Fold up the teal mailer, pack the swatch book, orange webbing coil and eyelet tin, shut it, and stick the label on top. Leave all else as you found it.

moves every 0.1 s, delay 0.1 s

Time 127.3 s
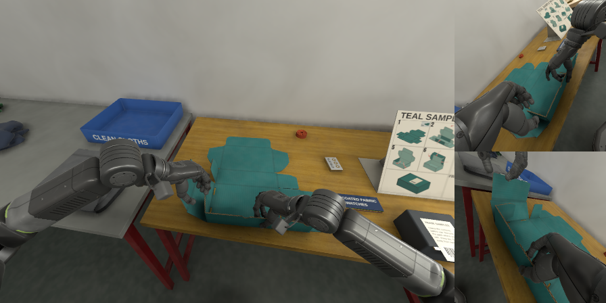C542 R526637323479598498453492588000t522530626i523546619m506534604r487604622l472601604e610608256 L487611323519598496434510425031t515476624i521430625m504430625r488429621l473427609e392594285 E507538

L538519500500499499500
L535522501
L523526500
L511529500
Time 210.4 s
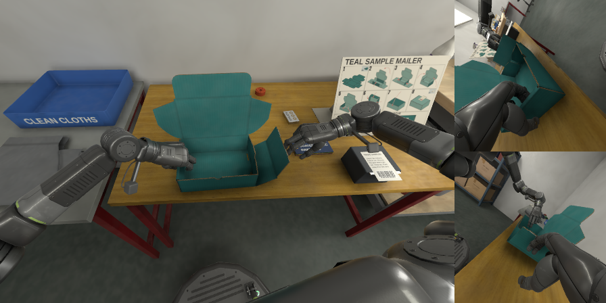C552 R556622344457590495410457491056t515511625i524582626m507582625r490540566l478539560e624571283 L465634337498594535400501491026t515474624i524433625m506433625r489460566l478461560e394595261 E483548

R471486497499500504500 Lr501499503
R471488497499500504500e497502504
R470490497500500505500
R470494497500500505500
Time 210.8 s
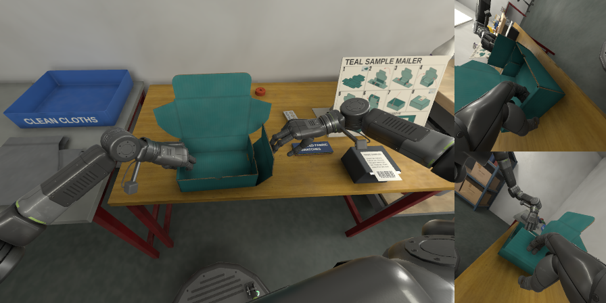C552 R545617343452588495413452491056t515511625i524582626m507582625r490540566l478539560e623573285 L465634338498594535400501491026t515474624i524433625m506433625r490460566l478461560e394595261 E483548

R469499496500500505500
R471501497500500505500
R473502497499501504500i500501500
R476504497500501501500
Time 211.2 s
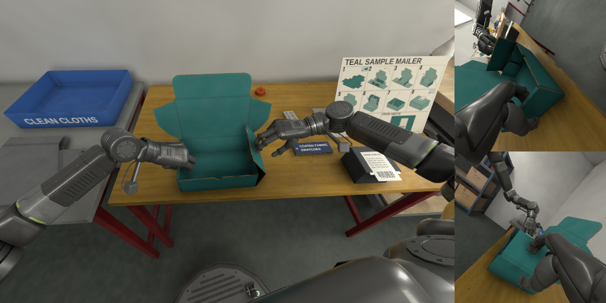C552 R532617342446584494417445491056t515511625i524581626m507582625r490540566l478539560e619578288 L465634338498594535400501491026t515474624i524433625m506433625r490460566l479461560e394595261 E483548

R478506497501500497500
R482509498502500492500i500501500 Lr499500502
R485511498503500489500
R487513498506500486500
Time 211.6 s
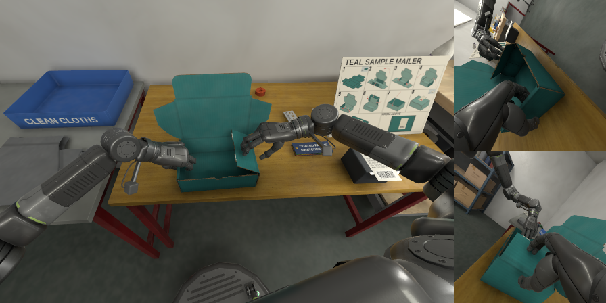C552 R524620341452588496413452491056t515511625i524582626m507582625r490540566l478539560e616580291 L465634338498594535400501491026t515474624i524433625m506433625r490460566l478461560e394595261 E483548

R488515498508501484500e496493510
R491513498509502483500
R494510499509502483500 Lr500499503
R494508499508502483500
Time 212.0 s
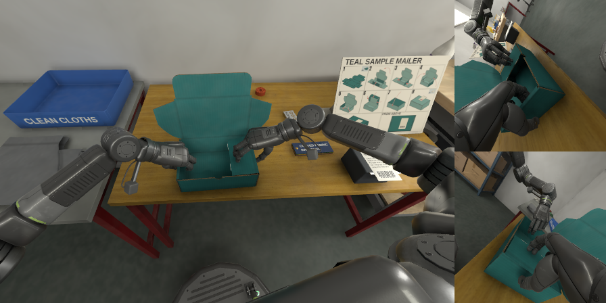C552 R520626341474596507404475488056t515511625i524583626m507582625r490540566l478539560e615577295 L465634337498594535400501491026t515474624i524433625m506433625r490460566l478461560e394595261 E483548

R495508500508502484500
R496511500510502486500i500499500
R497513500512502490500
R499509500508501495500 Lr501500502
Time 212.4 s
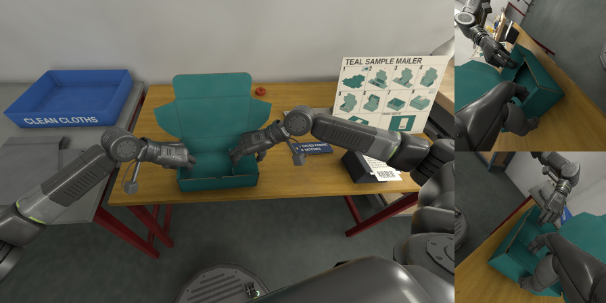C552 R519631341496597523401499490058t515510625i524583625m507582625r490540566l478539560e612577299 L465634338498594535400501491026t515474624i524433625m506433625r490460566l478461560e394595261 E483548

Rt500502500
hold
hold
R500503501505501498500t499500500m500495500
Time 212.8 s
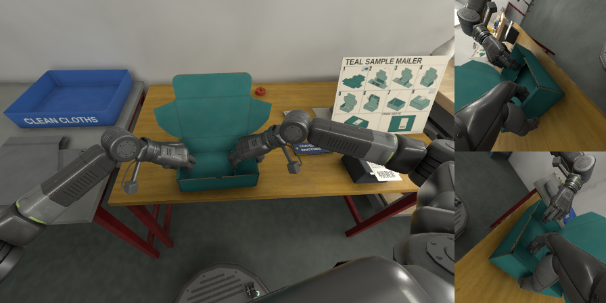C552 R519632341498597525400500490057t515510625i524583625m507582625r490540566l478539560e612577299 L465634338498594535400501491026t515474624i524433625m506433625r491460566l479461560e394595261 E483548

R501506502509501497500
R502506502507501497500m500495500 Lr499500503
R503505501503501497500t501507500i500497500
R503504501501501498500t501508500i499496500r500500499l501500499
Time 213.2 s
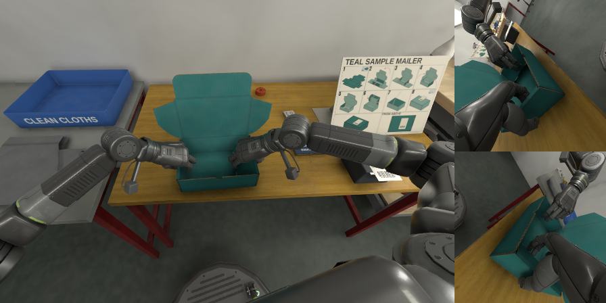C552 R520634342501594533400504492055t514510625i524582625m507578625r490540566l478539560e612578298 L465634338498594535400501491026t515474624i524433625m506433625r490460566l479461560e394595261 E483548

R503503501501501498500r500500498l501501498
R504501501500501497500t500506499i500495500m500495499 Lr500499503
R503500500t500505499i500494499r500500498
R503500500t500505499m500494499l500500499
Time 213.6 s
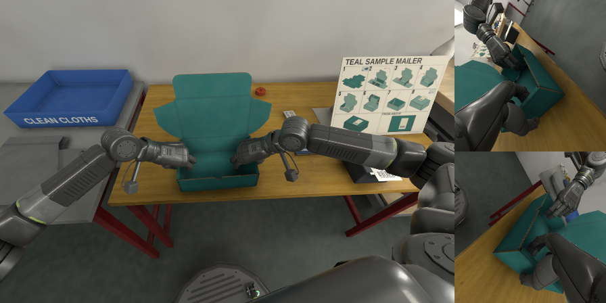C552 R522635342505594534401508493043t515519624i524579626m507576625r490540564l479540558e612578298 L465634337498594535400501491026t515474624i524433625m506433625r490460566l478461560e394595261 E483548

R504499500501500499500i500495500
R504498500t500503500i500496500m500495500
R503498500t500503500i500495500
R503498500499500501500t500503500m499495500
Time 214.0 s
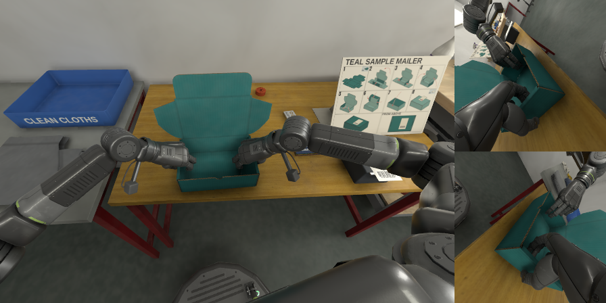C552 R523635343506594535401509493036t515523624i524575625m507573625r490540563l479540557e613577297 L465634337498594535400501491026t515474624i524433625m506433625r490460566l478461560e395595261 E483548

R504497500499500502500t500503500i500495500m499495499
Rt500503500i500495500m500495499
R502499500t500503500m500495499 Lr500500502
Rt500503499i499495499m500495499
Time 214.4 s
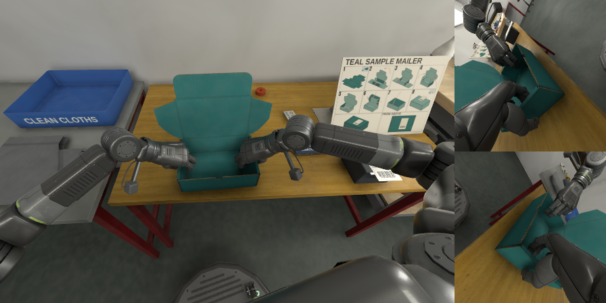C552 R524634343504594534400507493028t516527624i524572626m506569625r490541563l479540557e614576296 L465634337498594535400501491026t515474624i524433625m506433625r490460566l478461560e395595261 E483548

R500499500t500503499i499495499m500495499 L500499500500500500500
Lr501501502
Rt500504499m500496499
R499499499t500506499i500497500m500496499r500500499l500500499
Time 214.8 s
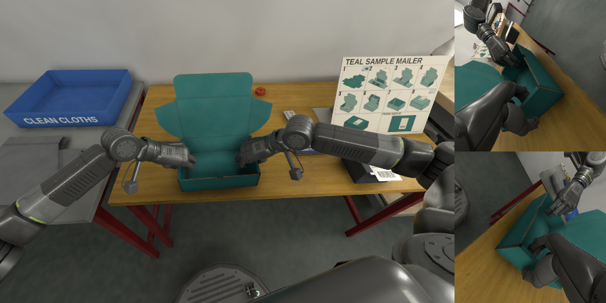C552 R524634342504594534400507493026t516527623i523569625m506567625r490540563l479540557e614576296 L465633337498594535400501491026t515474624i524433625m506433625r491460567l479461560e394595261 E483548

Rt500508499i500496500m500496499
R500498499t500509498i500496499m500495498r500501499
R502497499501499502500t501511498i500495499m500494499r500501499l501500499 Lr499500500
R502496499t501512497i500494498m500494498r500501498
